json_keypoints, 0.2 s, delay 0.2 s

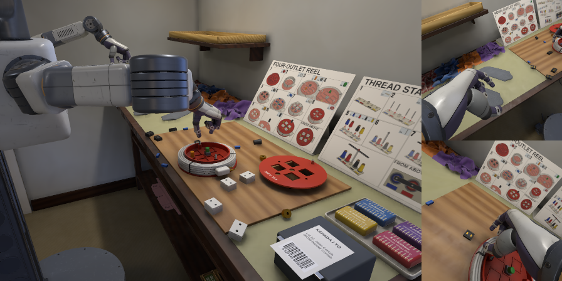R 530 -193 875, 5 20 -98, 100 3 5, 19, tips 15 23 124, 16 71 125, 6 43 74, -10 41 66, -22 39 60. L 422 360 1030, -10 -36 -93, -97 23 2, 27, tips 15 -14 124, 21 -77 125, 6 -34 76, -9 -32 67, -20 -34 61. Base. Camera 69 -959 1225, 49 78 -39, 85 -53 0
{"right": {"points": [524.1, -216.4, 992.3, 510.1, -193.4, 873.7, 549.4, -192.3, 875.8], "thumb": [15.3, 23.0, 124.2], "index": [15.7, 71.3, 125.3], "middle": [6.2, 43.4, 74.3], "ring": [-9.9, 40.6, 65.9], "little": [-21.6, 39.0, 59.5]}, "left": {"points": [434.3, 402.6, 1140.9, 399.2, 364.9, 1030.0, 444.9, 354.2, 1029.2], "thumb": [15.1, -13.6, 124.4], "index": [21.4, -77.0, 124.8], "middle": [5.6, -34.2, 76.3], "ring": [-9.4, -32.5, 66.7], "little": [-20.1, -34.1, 61.1]}, "base": [0.0, 0.0, 0.000]}

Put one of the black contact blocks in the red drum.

{"right": {"points": [534.4, -203.1, 974.0, 519.8, -176.7, 856.5, 554.5, -180.0, 856.6], "thumb": [14.4, 24.3, 124.6], "index": [14.7, 70.1, 125.6], "middle": [6.3, 43.6, 74.2], "ring": [-9.8, 40.4, 66.4], "little": [-21.1, 39.5, 59.4]}, "left": {"points": [434.3, 402.8, 1141.1, 399.3, 365.0, 1030.2, 445.0, 354.2, 1029.4], "thumb": [15.3, -13.6, 124.4], "index": [21.4, -76.8, 124.8], "middle": [5.6, -33.9, 76.5], "ring": [-8.9, -32.3, 67.2], "little": [-18.8, -33.8, 61.7]}}
